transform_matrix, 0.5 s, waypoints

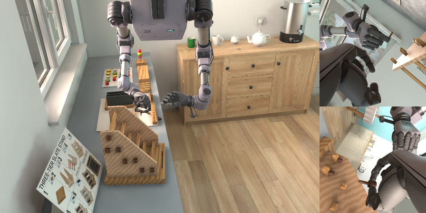R 189 -122 201, 97 -12 -21, 15 98 11, 3, tips 15 33 108, 22 57 109, 5 45 63, -12 43 56, -28 40 51. L 211 17 270, 73 -62 30, 64 77 2, 11, tips 15 -28 108, 22 -65 110, 5 -43 74, -11 -40 66, -27 -38 59. Base. Camera 1650 157 1083, -86 -10 -50, -8 99 -6
right matrix: -0.194 0.149 0.970 0.189 0.139 0.983 -0.123 -0.122 -0.971 0.111 -0.211 0.201; gripper: 0.003; thumb: 0.015 0.033 0.108; index: 0.022 0.057 0.109; middle: 0.005 0.045 0.063; ring: -0.012 0.043 0.056; little: -0.028 0.040 0.051
left matrix: 0.242 0.643 0.726 0.211 -0.175 0.765 -0.619 0.017 -0.954 0.023 0.298 0.270; gripper: 0.011; thumb: 0.015 -0.028 0.108; index: 0.022 -0.065 0.110; middle: 0.005 -0.043 0.074; ring: -0.011 -0.040 0.066; little: -0.027 -0.038 0.059
base: 0.000 0.000 0.000

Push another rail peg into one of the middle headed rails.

right matrix: -0.192 0.149 0.970 0.266 0.139 0.983 -0.123 -0.120 -0.971 0.112 -0.209 0.202; gripper: 0.000; thumb: 0.016 0.038 0.106; index: 0.022 0.053 0.107; middle: 0.005 0.044 0.063; little: -0.027 0.040 0.051
left matrix: 0.242 0.643 0.726 0.212 -0.175 0.765 -0.619 0.017 -0.954 0.023 0.298 0.270; thumb: 0.015 -0.028 0.109
